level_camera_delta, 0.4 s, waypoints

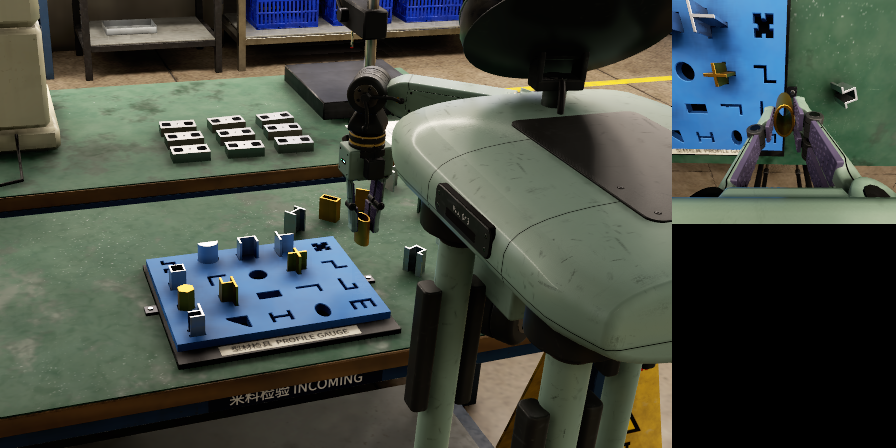R 79 732 1511, 0 100 1, 93 -1 37, 23. Base. Camera 851, 2 44 90, 100 -4 0

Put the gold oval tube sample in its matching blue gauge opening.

R453513398498503501490 B500500500
